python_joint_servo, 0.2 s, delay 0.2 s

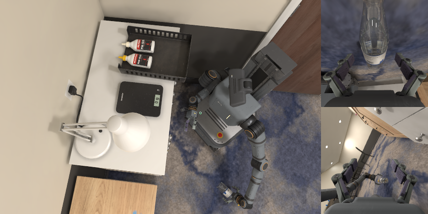R joints -55 -5 134 -77 47 -46, 325 -58 354, 75 66 5, 33 -31 -89, 92. L joints 5 44 44 75 -76 55, 352 504 51, 6 -43 -90, 99 13 1, 106. Torso joints 106. Camera 721 95 2077, -19 -23 -95, -78 62 0
right.servo_j([-0.959, -0.083, 2.335, -1.352, 0.816, -0.796])
right.gripper.move(0.092)
left.servo_j([0.092, 0.774, 0.769, 1.302, -1.331, 0.955])
left.gripper.move(0.106)
torso.move(0.106)

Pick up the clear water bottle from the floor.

right.servo_j([-0.958, -0.083, 2.333, -1.349, 0.816, -0.798])
left.servo_j([0.185, 0.710, 0.612, 1.228, -1.291, 0.874])
